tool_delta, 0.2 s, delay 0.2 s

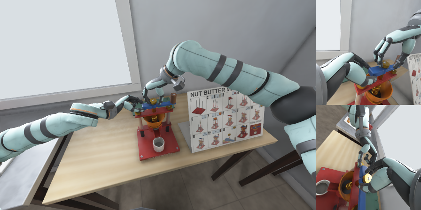R -21 270 331, 0 100 0, -96 0 29, 34, tips 13 17 104, 18 62 105, 4 64 106. L -72 297 330, 85 52 10, 6 10 -99, 12, tips 13 -23 104, 13 -58 105, 5 -38 52. Base. Head 8 33. Camera 1362, -1 66 75, 100 2 0

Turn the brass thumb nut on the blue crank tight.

R492520501500500500498t500500501i500500500m500498499 L500500500500500500488t500491498i501510498m500500501
